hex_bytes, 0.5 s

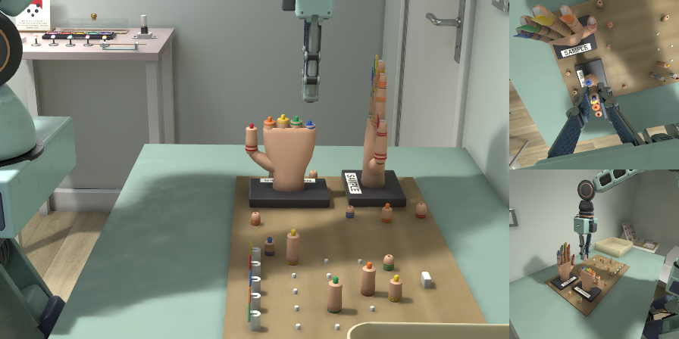R 95 328 1265, -1 100 0, 0 0 -100, 17. Base. Camera 546, 0 35 94, 100 0 0

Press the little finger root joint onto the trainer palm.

8107667FB800800800FFF800800800
